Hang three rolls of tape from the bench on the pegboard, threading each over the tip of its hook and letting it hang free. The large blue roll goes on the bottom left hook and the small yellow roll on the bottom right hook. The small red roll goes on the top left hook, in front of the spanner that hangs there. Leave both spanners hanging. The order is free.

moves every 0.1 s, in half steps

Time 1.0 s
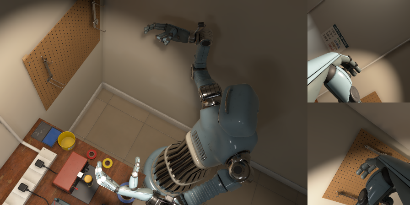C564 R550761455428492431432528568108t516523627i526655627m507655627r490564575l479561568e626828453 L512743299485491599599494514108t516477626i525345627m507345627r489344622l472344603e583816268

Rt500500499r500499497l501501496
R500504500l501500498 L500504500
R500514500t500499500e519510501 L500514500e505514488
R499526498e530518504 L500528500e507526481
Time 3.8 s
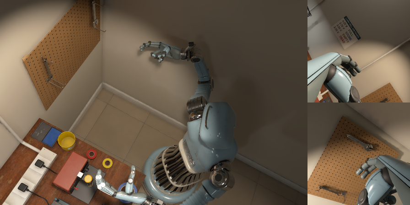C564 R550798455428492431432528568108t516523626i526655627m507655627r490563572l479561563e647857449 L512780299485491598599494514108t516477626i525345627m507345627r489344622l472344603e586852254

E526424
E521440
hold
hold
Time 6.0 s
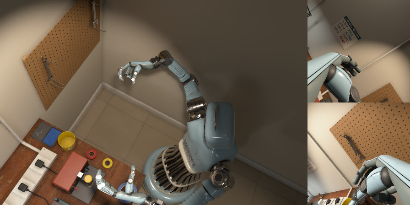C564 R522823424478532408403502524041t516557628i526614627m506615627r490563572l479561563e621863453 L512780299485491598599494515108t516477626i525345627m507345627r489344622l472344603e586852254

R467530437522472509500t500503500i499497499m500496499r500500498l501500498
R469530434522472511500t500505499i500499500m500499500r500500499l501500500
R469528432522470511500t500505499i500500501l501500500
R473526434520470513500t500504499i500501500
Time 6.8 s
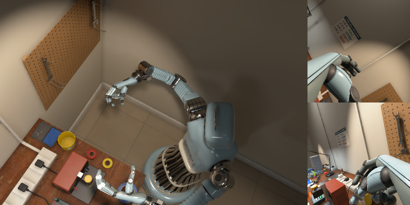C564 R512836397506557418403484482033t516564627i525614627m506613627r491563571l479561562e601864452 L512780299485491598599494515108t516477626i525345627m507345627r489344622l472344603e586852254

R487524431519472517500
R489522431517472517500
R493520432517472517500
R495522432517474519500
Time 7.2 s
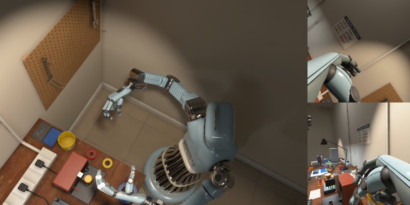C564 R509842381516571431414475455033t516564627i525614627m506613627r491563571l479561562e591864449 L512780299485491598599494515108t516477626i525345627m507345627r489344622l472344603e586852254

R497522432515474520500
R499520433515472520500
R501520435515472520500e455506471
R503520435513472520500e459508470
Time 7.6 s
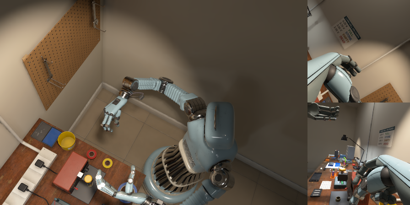C564 R509847367517581444430470435033t516564627i525614627m506613627r491563571l479561562e581865444 L512780299485491598599494515108t516477626i525345627m507345627r489344622l472344603e586852254

R506520436512472522500
R508522438512474522500
R510522440512474522500
R510520440512472522500
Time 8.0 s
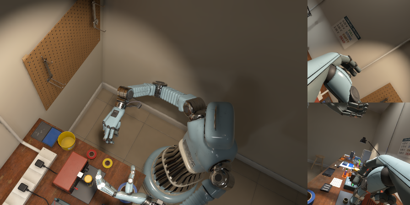C564 R510853353514588455450467420033t516564627i525614627m506613627r491563571l479561562e573866438 L512780299485491598599494515108t516477626i525345627m507345627r489344622l472344603e586852254

R512520439512472522500
R513520443512474522500
R515522445510474523500
R517522446510472523500
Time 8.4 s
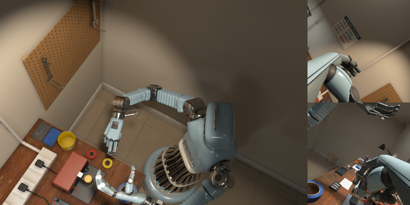C564 R512858341507594466474468409033t516564627i525614627m506613627r491563571l479561562e565866431 L512780299485491598599494515108t516477626i525345627m507345627r489344622l472344603e586852254

R518522448510472523500
R520522448510472523500
R520524450508472523500
R520524452508472523500
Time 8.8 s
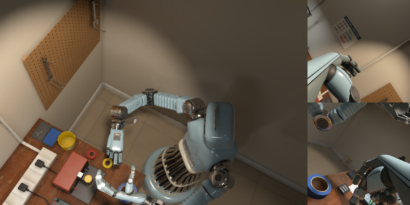C564 R516863330497596473500473404033t516564627i525614627m506613627r491563571l479561562e559865424 L512780299485491598599494515108t516477626i525345627m507345627r489344622l472344603e586852254

R523524456508472523500
R523524458508472523500
R524526460506472523500
R524530460506472523500
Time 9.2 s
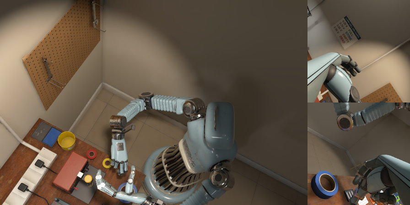C564 R520869320485596477525481405033t516564627i525614627m506613627r491563571l479561562e555865417 L512780299485491598599494515108t516477626i525345627m507345627r489344622l472344603e586852254

R525536457508472521500
R529552453507474519500
R528566451505478517500
R524564460502486510500
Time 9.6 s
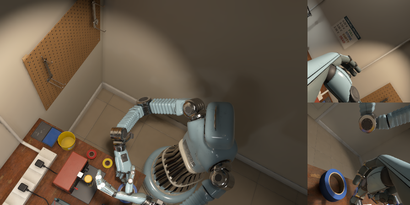C564 R525880310475594478545491411033t516564627i525614627m506613627r491563571l479561562e554867409 L512780299485491598599494515108t516477626i525345627m507345627r489344622l472344603e586852254

R516550475
R508528489
hold
R502500500
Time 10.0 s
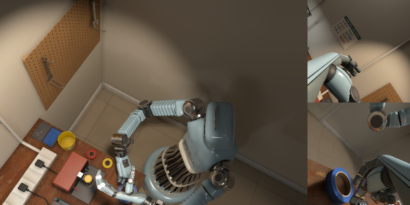C564 R527887307474594477547492412033t516564627i525614627m506613627r491563571l479561562e556870407 L512780299485491598599494514108t516477626i525345627m507345627r489344622l472344603e586852254

hold
R502502500
R503516493500500502500
R506532487
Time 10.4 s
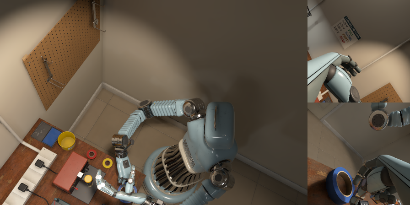C564 R528890306474594477547492412033t516564627i525614627m506613627r491563571l479561562e556871407 L512780299485491598599494514108t516477626i525345627m507345627r489344622l472344603e586852254

R509544482
R512550484
R508548488
R503542495
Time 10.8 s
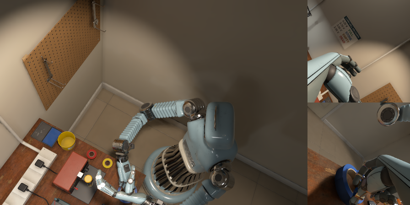C564 R530900303474594478547492412033t516564627i525614627m506613627r491563571l479561562e559874404 L512780299485491598599494514108t516477626i525345627m507345627r489344622l472344603e586852254

R500534498
R502528500
R502516502
hold
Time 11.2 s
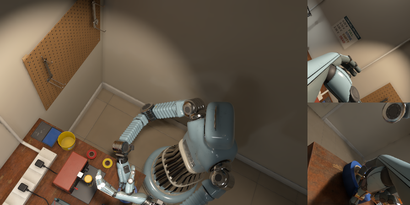C564 R530905303474594477547492412033t516564627i525614627m506613627r491563571l479561562e561876404 L512780299485491598599494514108t516477626i525345627m507345627r489344622l472344603e586852254

hold
hold
Rt500507501i500488500m500488500
Rt500512500
R500498500500498500500t500508499i500489500m500489500
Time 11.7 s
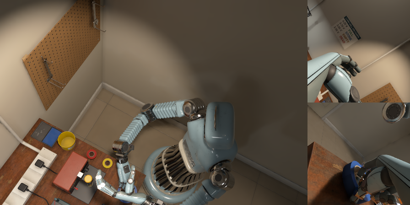C564 R530905303474594477547492412015t516572627i526604628m506603627r491563571l479561562e561876404 L512780299485491598599494514108t516477626i525345627m507345627r489344622l472344603e586852254

Ri500495500
Rt500501500i500499499m500499499
R500500500t500508498i499496498m500496498r500500497l501500497
Rt501514496i498492498m500493497r500500496
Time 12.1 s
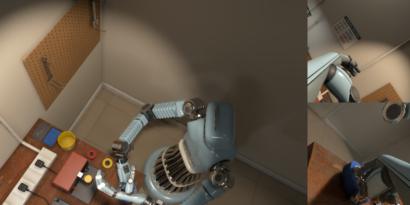C564 R530905303474594477548492412013t516573628i526602627m507602627r491562570l479561561e561876404 L512780299485491598599494514108t516477626i525345627m507345627r489344622l472344603e586852254

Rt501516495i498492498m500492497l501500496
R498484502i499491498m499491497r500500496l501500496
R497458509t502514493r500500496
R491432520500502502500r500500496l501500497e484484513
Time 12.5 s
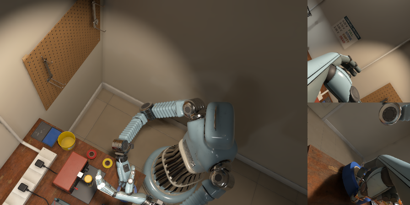C564 R529899304474594477548492412011t516574627i526602627m506602627r491562565l480561556e560875405 L512780299485491598599494514108t516477626i525345627m507345627r489344622l472344603e586852254

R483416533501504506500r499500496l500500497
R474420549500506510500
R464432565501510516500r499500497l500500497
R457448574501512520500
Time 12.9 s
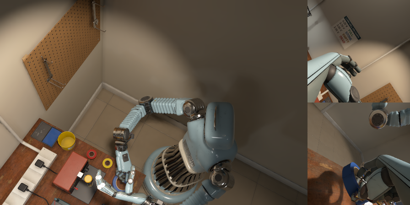C564 R523884314465591479543496410011t516574626i526602627m506602627r491561562l479561554e557869413 L512780299485491598599494514108t516477626i525345627m507345627r489344622l472344603e586852254

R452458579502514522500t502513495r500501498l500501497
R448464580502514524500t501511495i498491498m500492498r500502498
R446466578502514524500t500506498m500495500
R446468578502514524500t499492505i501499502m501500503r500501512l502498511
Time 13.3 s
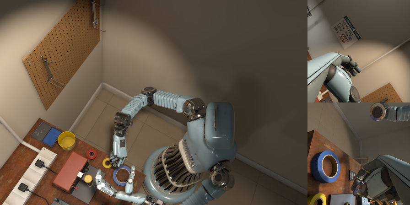C564 R511875331448584485534504406000t517585622i524594626m506592625r491563559l478562551e559864426 L512780299485491599599494514108t516477626i525345627m507345627r489344622l472344603e586852254

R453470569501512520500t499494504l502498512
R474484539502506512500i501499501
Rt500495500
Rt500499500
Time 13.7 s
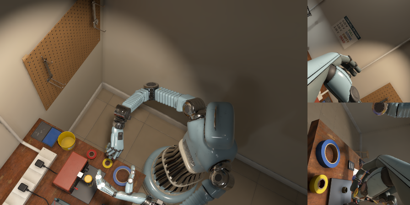C564 R504871341439578488528508404000t516578626i526593627m507593627r491563571l480560563e561861432 L512780299485491598599494514108t516477626i525345627m507345627r489344622l472344603e586852254

Rt500505499i499498499m500499499l500501500
Rt501512497i499495498m499495498r500500497l501500497
R507508495499500496500t501509498i499498499m500498499l501500498
R522522484498498488500t500497501i501508501m500508501r500500499
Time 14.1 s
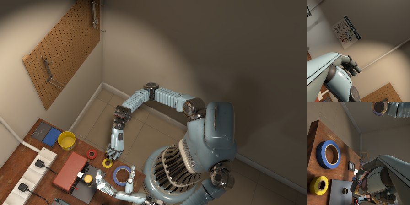C564 R506873340441580488528507404000t516583625i525592627m507592626r491563569l480560561e561861432 L512780299485491598599494514108t516477626i525345627m507345627r489344622l472344603e586852254

R536540474497498480500t500488502i502514501m500515501r499500502l500500502
R549554464495498472500t500485502i501518501m501520501
R556562458495498468500t500487501i499515500m500515500
R558564456496496466500r500500501
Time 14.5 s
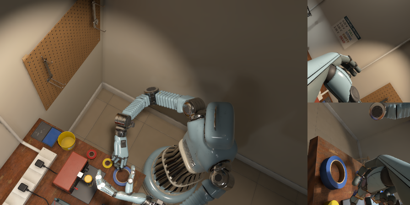C564 R517885331459590485531498405029t516567628i526612628m507613627r490563571l479560563e564867428 L512780299485491598599494514108t516477626i525345627m507345627r489344622l472344603e586852254

R549562464497496472500t500496499
R534556474497498480500i500501500
R520550485496500488500t500500498
R509546494t500501499
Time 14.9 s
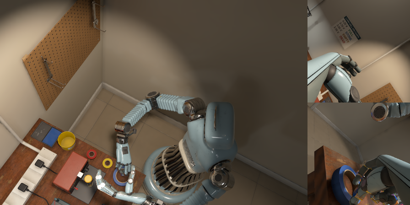C564 R524898326472594482531492405033t516565627i525614628m507614627r490563572l479560563e568873423 L512780299485491598599494514108t516477626i525345627m507345627r489344622l472344603e586852254

R504544499
R502540500t500499500
R500530500
R500512500
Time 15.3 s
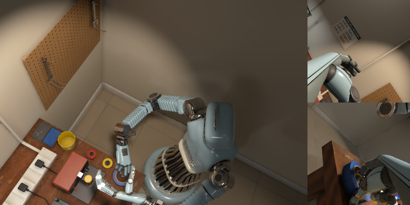C564 R524905326472594482531491405033t516564627i525614628m507614627r490563572l479560563e571876423 L512780299485491598599494514108t516477626i525345627m507345627r489344622l472344603e586852254

hold
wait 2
Rt500504500i500494500m500494500
Rt500510500i500488500m500488500
Rt500510500i500488500m500488500
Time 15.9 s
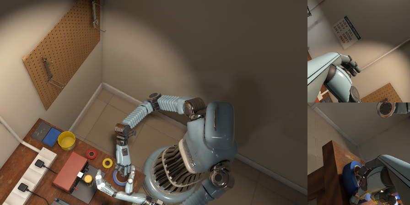C564 R524905326471594482531492405023t516569627i525608628m507608627r490563572l479560563e571876423 L512780299485491598599494514108t516477626i525345627m507345627r489344622l472344603e586852254

Rt500505499i500495500m500495500
Rt500500501
Rt500504500i499497499m500498499r500500498l501500498
Rt501511497i499493497m500493497r500500496l501500496
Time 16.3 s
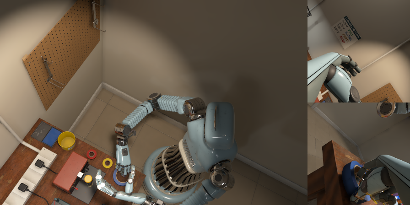C564 R524905326471594482531492405014t516573628i525604628m507603627r490563571l479560562e571876423 L512780299485491598599494514108t516477626i525345627m507345627r489344622l472344603e586852254

Rt501513496i499491497m499492497
R500494502r500500496l501500496
R499470506t501513495m499492497r500500496l501500496
R494444513r500500496
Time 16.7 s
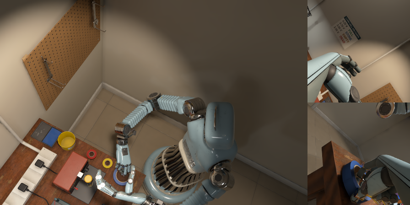C564 R524903327471594482531492405011t516574627i526602627m506603627r491563566l480561557e570875423 L512780299485491598599494514108t516477626i525345627m507345627r489344622l472344603e586852254

R486422527501502504500r500500496l500500497
R476414540502504510500t502513496r499500496l500500497
R464422555503506516500r499500496l500500497e489466534
R454438564504510522500
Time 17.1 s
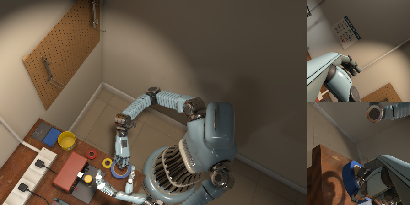C564 R519886335464592484529495404011t516574627i526602627m506603627r490562561l479561553e566868430 L512780299485491598599494514108t516477626i525345627m507345627r489344622l472344603e586852254

R447452570504512524500r500501498l500501498
R441458573504512526500
R441458575505512528500
R445456574505512528500r499502499l500501499
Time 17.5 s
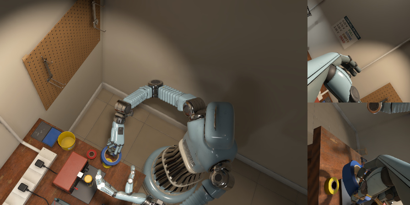C564 R505875351446584491520503402011t516574627i526602627m506603627r491563559l478562552e568861438 L512780299485491599599494514108t516477626i525345627m507345627r489344622l472344603e586852254

R450456575505514528500
R450456577505514528500
R452454579505514530500
R454454579507514529500e522490525
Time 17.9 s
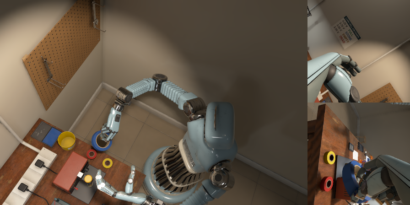C564 R494865369429571500509509401011t516574627i526602627m506603627r490564558l478563551e573857446 L512780299485491598599494514108t516477626i525345627m507345627r489344622l472344603e586852254

R454454579505514530500e521492519
R454454579505514530500e523492518
R456454578505514530500
R456454576505516530500
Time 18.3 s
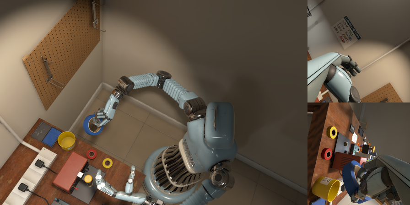C564 R483854386416553510497513401011t516574627i526602627m507603627r490564558l478563551e578855450 L512780299485491599599494514108t516477626i525345627m507345627r489344622l472344603e586852254

R454454577505516532500
R452454577507514531500
R452454577505514530500
R450456577505514530500
